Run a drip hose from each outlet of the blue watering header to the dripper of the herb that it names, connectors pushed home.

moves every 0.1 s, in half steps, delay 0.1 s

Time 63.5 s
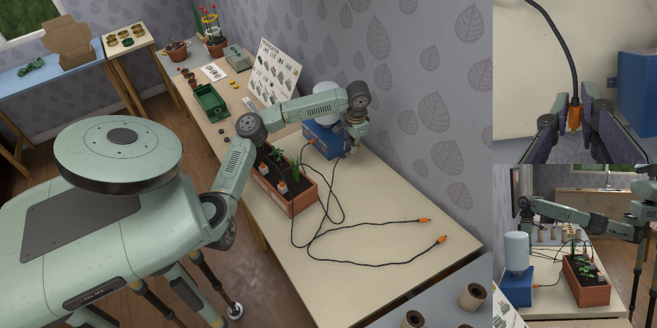C545 R556712463497600508466492594013e469668455

R395478555505496503500
R386488559505494503500
R384504560506494505500
R395536555506494505500
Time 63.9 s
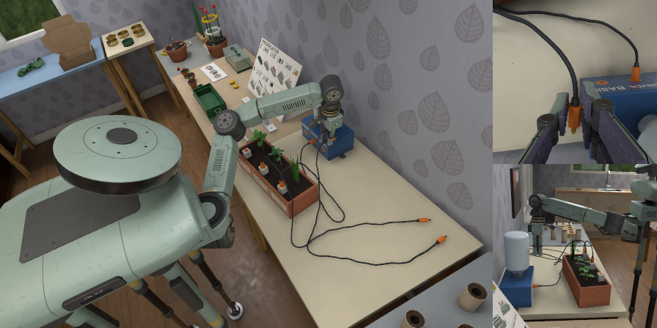C545 R531710476496599512462487592013e448666460

R419570541506494505500
R455598524505494503500
R489604512505496503500
R509588508
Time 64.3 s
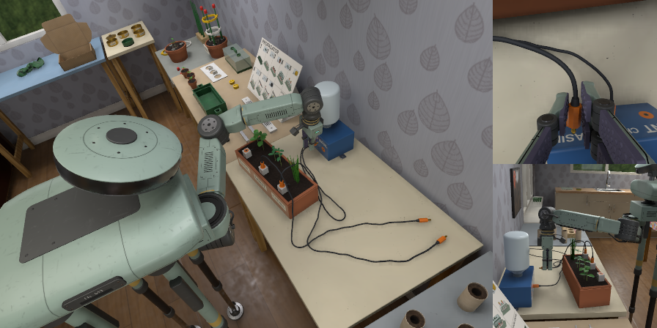C545 R523727481493599515459483590013e437673463

R517562507502498501500
R512534505
hold
hold
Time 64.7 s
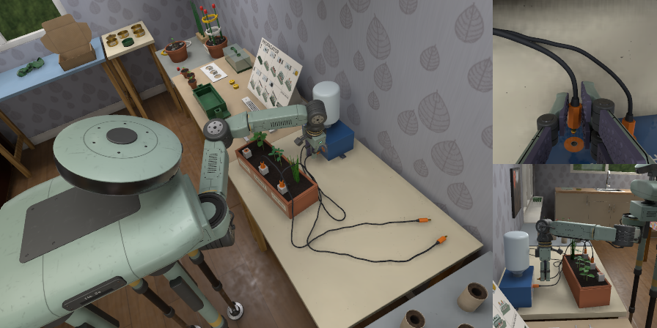C545 R525736482492598516459482589013e440677464

hold
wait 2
R505500503499500498500
R512500507501498496500
R517500507501496496500
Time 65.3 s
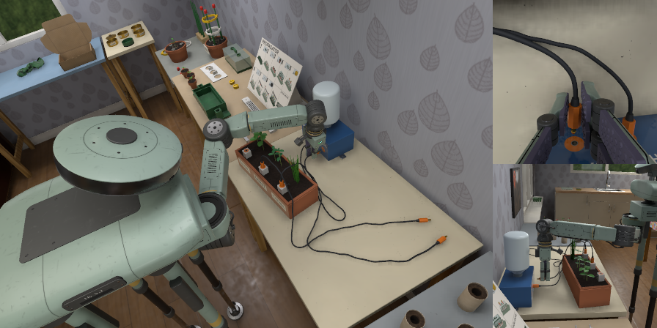C545 R526735482493599516458483589013e440677464

R517500507501498498500
R517500509501500498500
R519500509501500498500
R519500507501500496500
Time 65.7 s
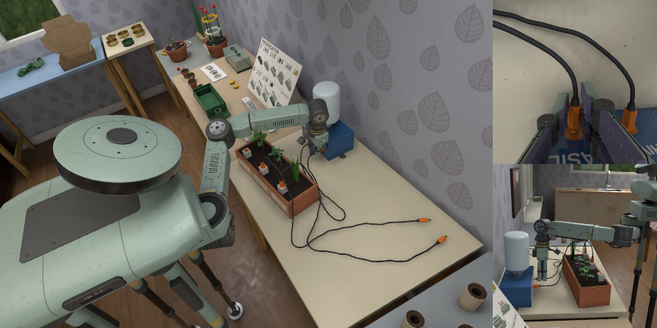C545 R529735484495599516457483589013e443677464

R523500508503500495500
R524498510504500493500
R528498510
R529498512
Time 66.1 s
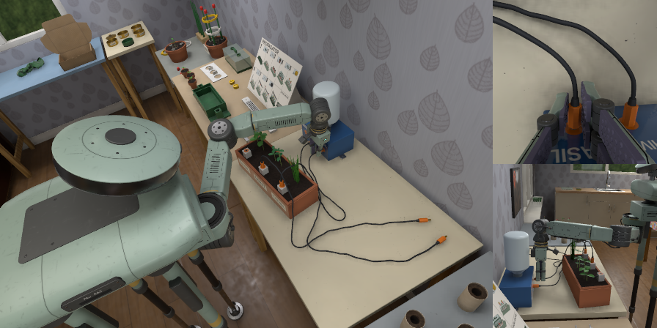C545 R530735484495599516456483588013e444678464

R528498510
R526498509502502493500
hold
hold
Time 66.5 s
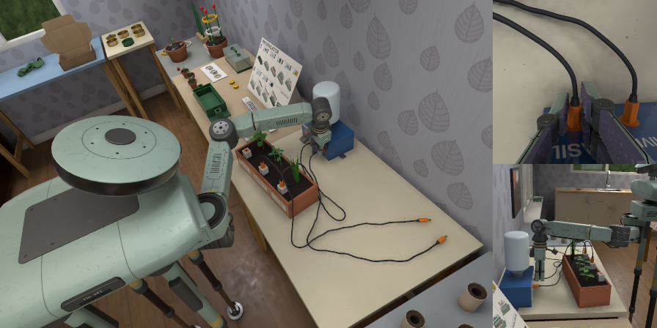C545 R531735485494599515456484588013e445678464

R524498510
hold
R519498507505502494500
R509498503503502497500
R502498501501502498500
R500500500500500500500
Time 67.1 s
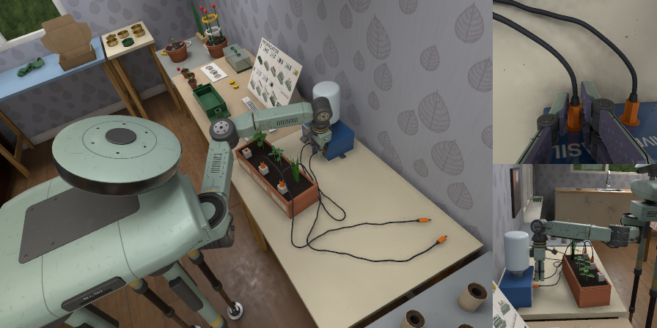C545 R531735485494599516457483589013e445678464

R498500499500500500515
hold
hold
hold
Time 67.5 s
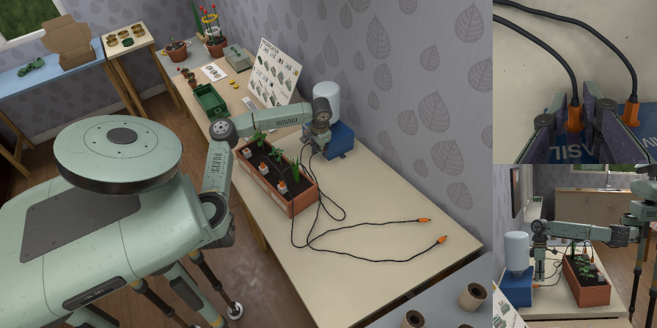C545 R531736484494599516457483589025e445677464

hold
hold
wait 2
R494472494
R490442488500502500500
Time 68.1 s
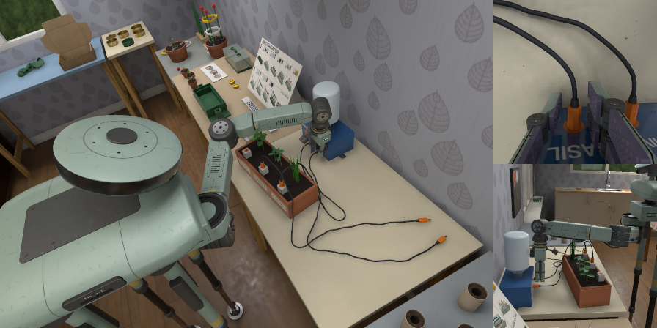C545 R530735484494599516457483589028e444677464

R490406488498506501500
R497388489496510501500
R517390472496514501500
R539404450496518499500
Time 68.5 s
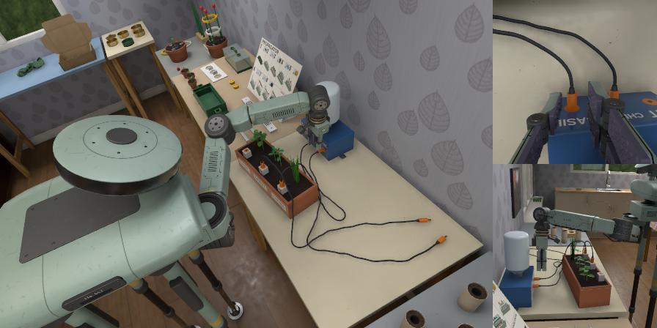C545 R529715482495599515461484591028e445667461

R561442425494520500500
R574476413494520500500
R580504405494520500500
R581518400493520498500
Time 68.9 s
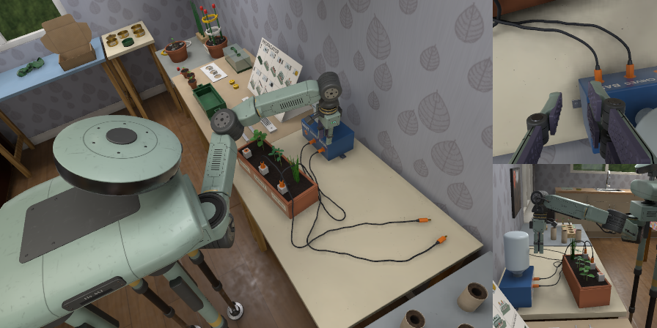C545 R542705466497599511474488596028e458664457

R575528408493520498500
R567530417493518498500
R554528436494514500500
R540522452496510499500
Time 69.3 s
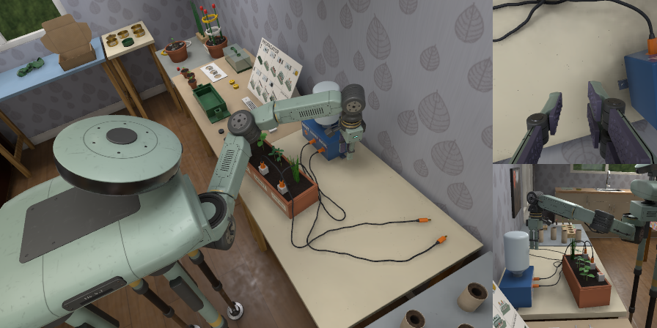C545 R557710447499600507488493599028e471667454

R522512475
hold
hold
hold
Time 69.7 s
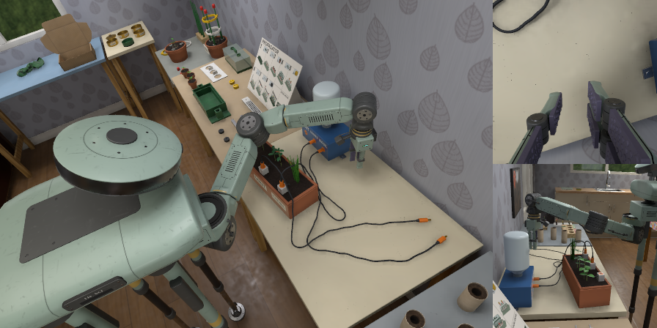C545 R560712443499600506491494599028e473668453

B501497500
B503491500
B506482500
B510474500
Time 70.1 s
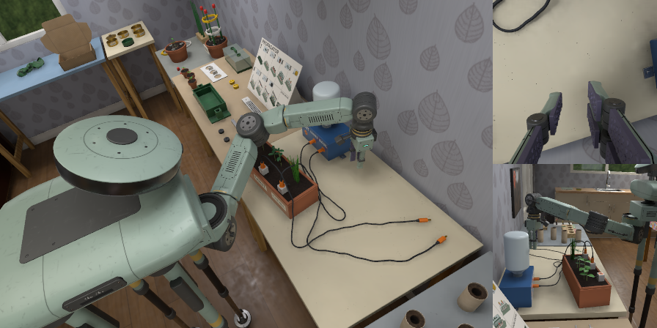C545 R562712441500600506491494599028e476668451

B512467500
B514463500
B514463500
B513466500
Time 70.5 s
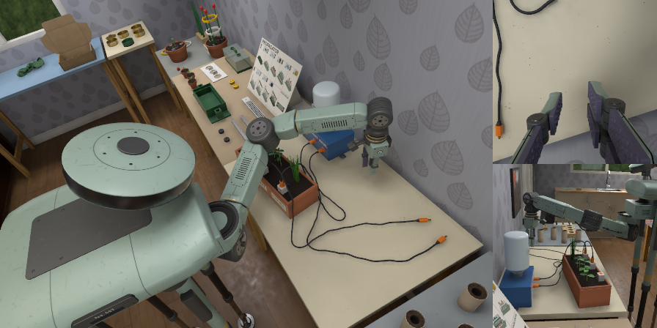C545 R572712430499600506491494599028e486668440

B511471500
B508479500
B504488500
hold
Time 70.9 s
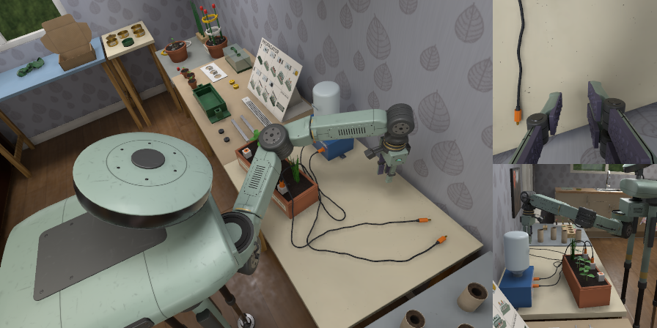C545 R580712422499600506491494599028e494668432

hold
hold
hold
hold
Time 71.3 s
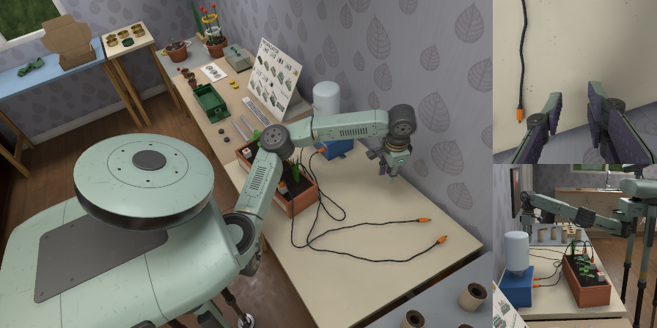C545 R580712422499600506491494599028e493668432

hold
hold
Re497490497
Re493468490
Re490448482
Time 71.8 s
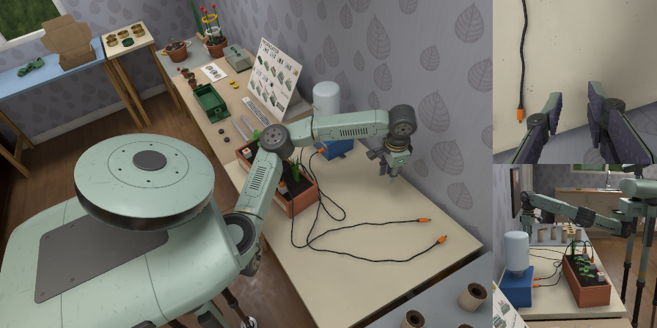C545 R580713422499600506491494599028e493666431

Re491442478
Re492444475
Re495452476
hold
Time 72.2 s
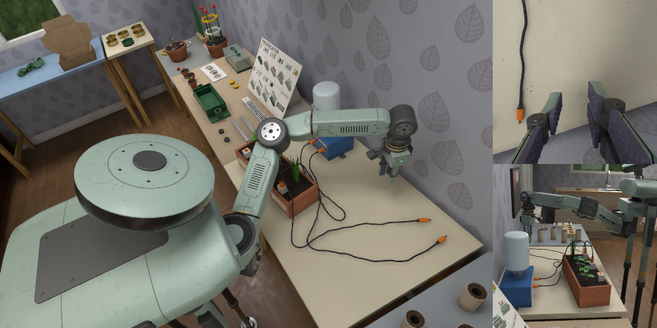C545 R580712422499600506491494599028e491654427

hold
hold
R517512480500502500500e518522505
R535524458498506501500e540552509
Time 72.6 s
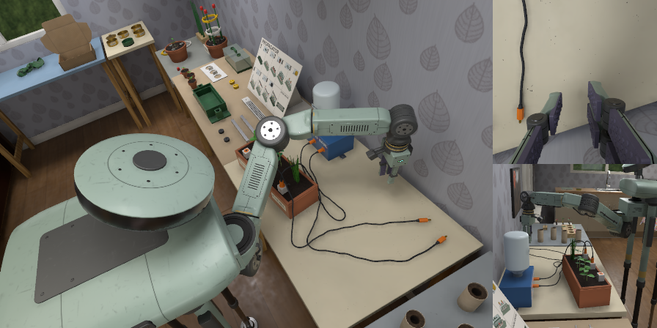C545 R581713421499600506491494599028e492655426

R556540431496512499500e567582507
R568548421494514500500e577578491
R572554413494516500500
R569556416496516499500
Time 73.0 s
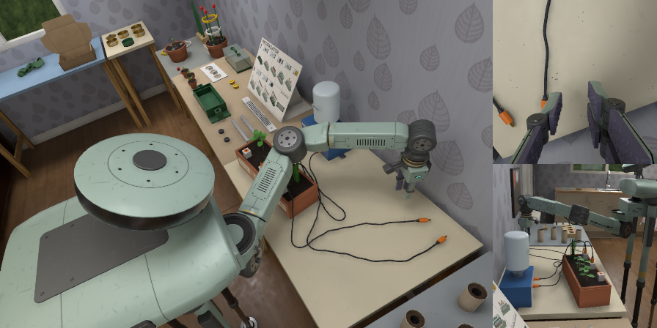C545 R594722405499600502500498600028e507669424

R548556439496512499500
R524550470
R508530491499502498500
R503510497
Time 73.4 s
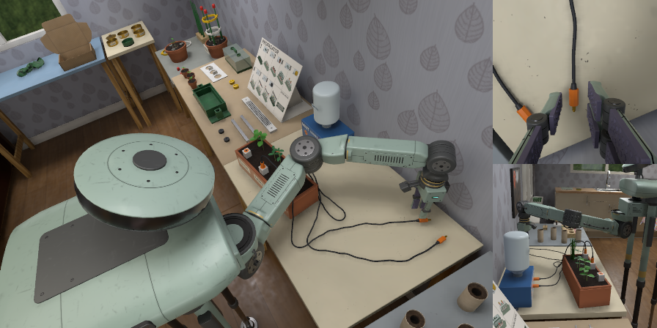C545 R601732396499600500506500600028e515675421

hold
hold
R501524502500498500500
R502548501500496500500
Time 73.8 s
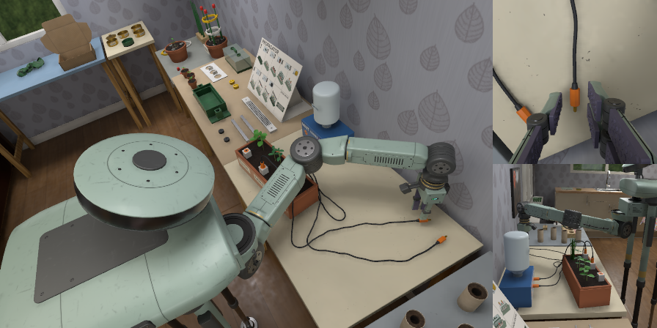C545 R601734396500600500506500600028e515676421

R502556499
R500544500
R498530501
R500520500
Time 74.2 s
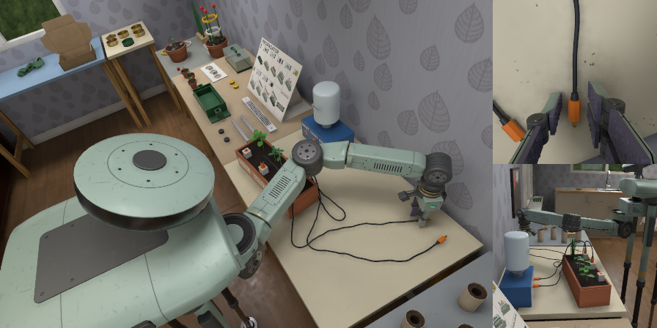C545 R601743396500600500505500600028e515680422

hold
hold
R500500500
R500500500500500500472
hold
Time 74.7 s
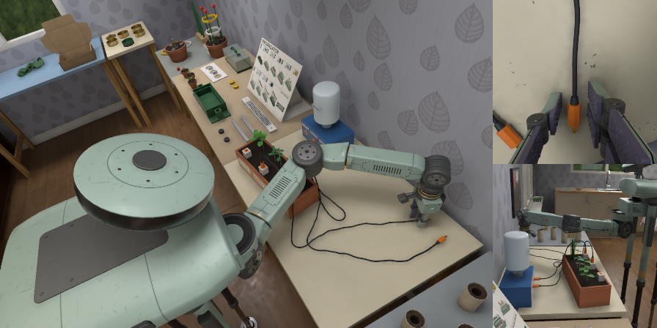C545 R601745396500600500505500600028e515681422

hold
hold
hold
hold
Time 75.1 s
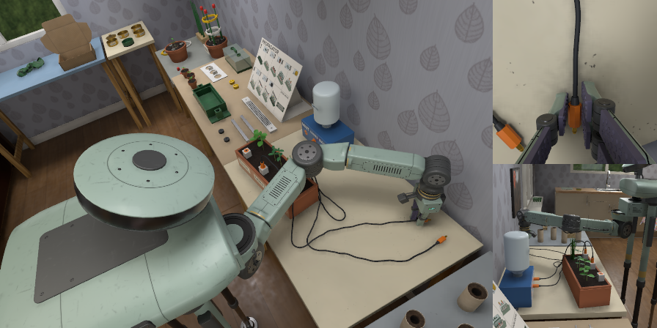C545 R601745396500600500505500600014e515681422

hold
hold
hold
hold
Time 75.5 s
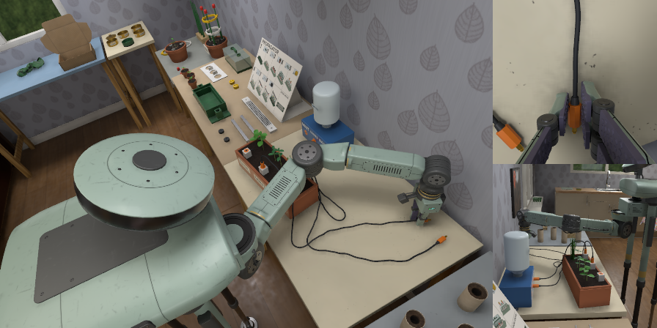C545 R601745396500600500505500600013e515681422

R500474500
R500446500
R499412504500496500500
R498396507500492500500
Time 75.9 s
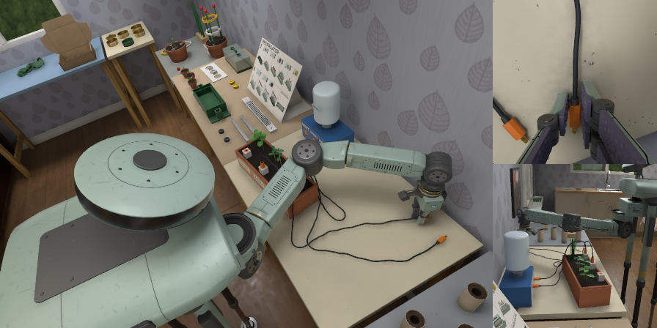C545 R601737396500600500504500600013e515676421

R495384512498486501500
R492388515500484500500
R493396519500484500500
R493404519500486500500
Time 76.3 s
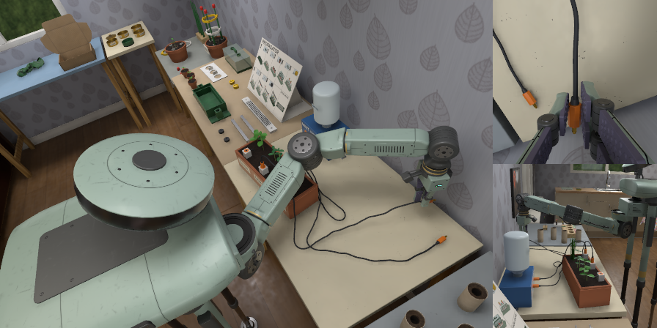C545 R600714399501600500495500600013e513666418

R493422519500486500500
R494444514500490500500
R497470509
hold
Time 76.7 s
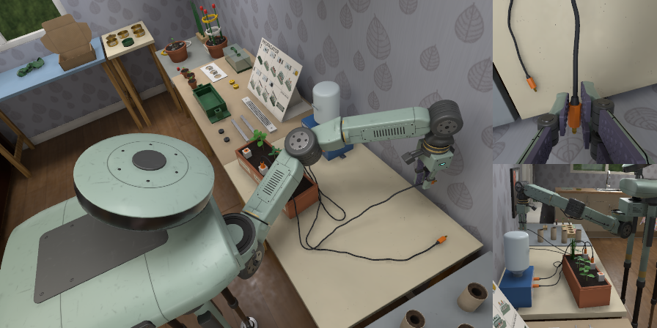C545 R599699402501600499486501599013e512660416

hold
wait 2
B500501500
B499503500
B498506500
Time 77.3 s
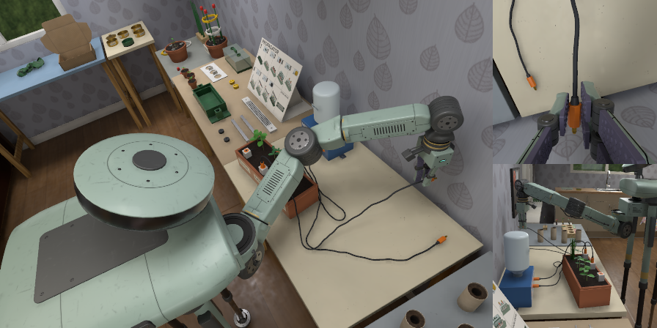C545 R599699403500600500486500599013e512660416

B496510500
B494515500
B493519500
B492522500
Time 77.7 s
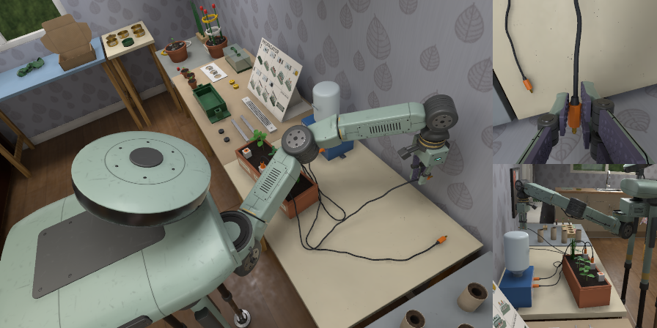C545 R595699406500600500486500599013e508660420

B491525499
B490529499
B489532500
B487535500
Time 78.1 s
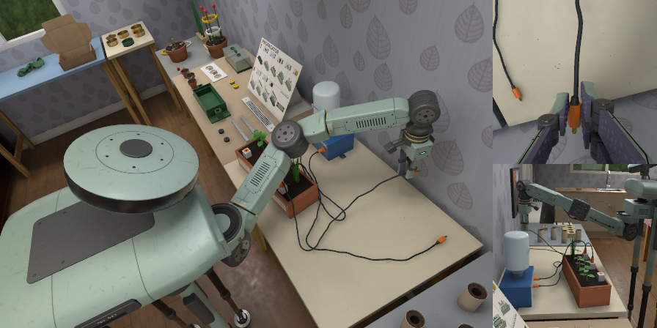C545 R588699414500600500486500599013e500660429

B486536500
B485539499
B485541500
B485543500
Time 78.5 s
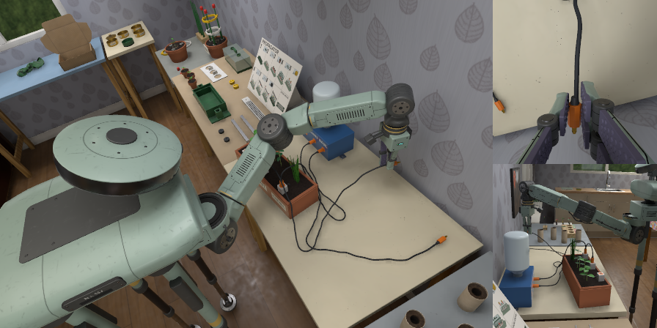C545 R576699426500600500486501599013e488660442

B484544500
B483546499
B483545499
B483546499
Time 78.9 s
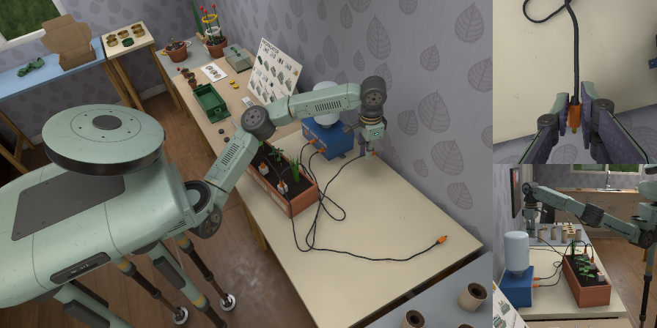C545 R563699441501600499487501599013e474660456

B483547500
B484546500
B484546500
B484545499
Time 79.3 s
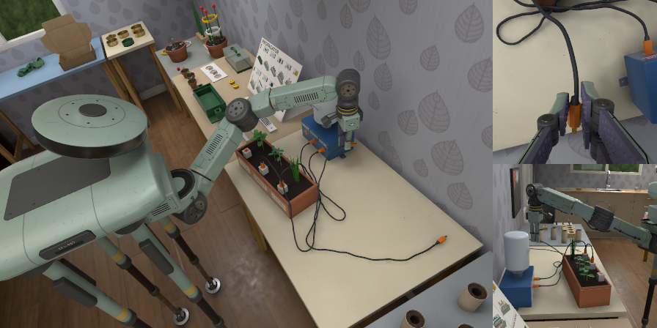C545 R549699456501600499487501599013e461660471

B484544499
B484542499
B485540500
B486538500
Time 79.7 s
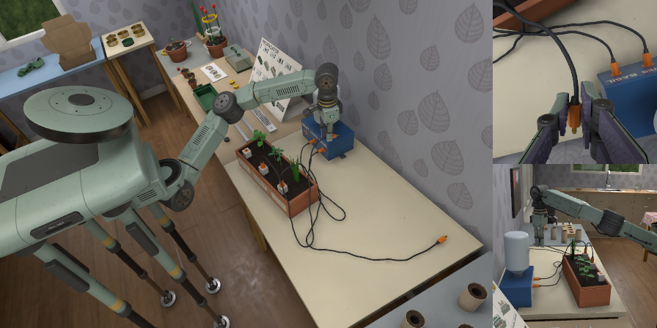C545 R536699469501600499487501599013e448660485

B487535500
B488532500
B489530500
B491526499
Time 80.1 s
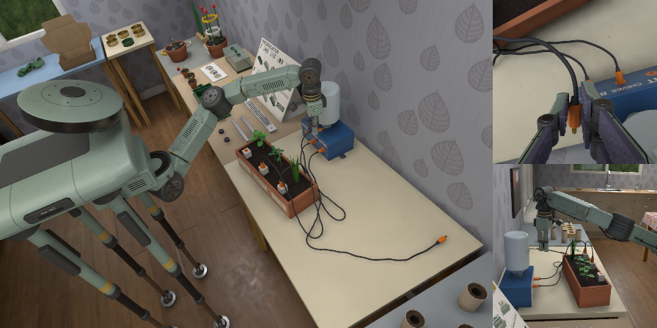C545 R525699480501600499487501599013e438660495

B492523499
B493520500
B494516500
B495512500
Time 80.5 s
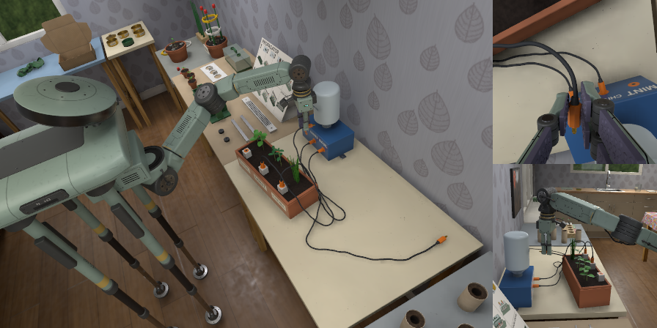C545 R519699487500600499487501599013e432660502

B497508500
B498504500
hold
hold
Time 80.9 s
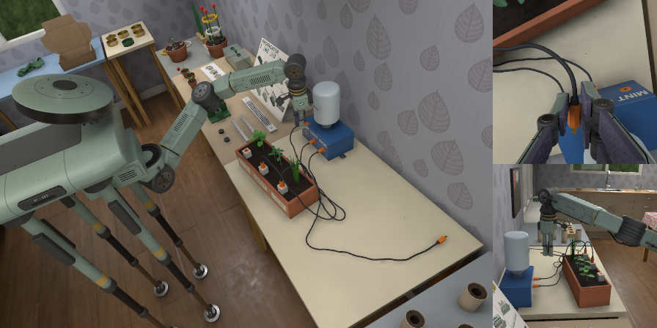C545 R517699490501600499487501599013e430660504

hold
hold
R497500505
R489502526500496500500
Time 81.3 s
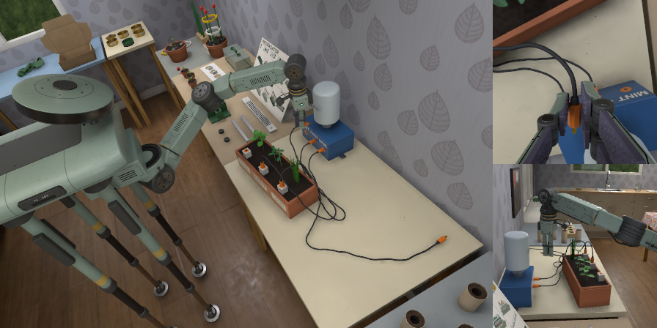C545 R517699490500600500487501599013e430660504

R480510550500492500500
R470536574500486500500
R468564581501480502500
R469592578501474502500
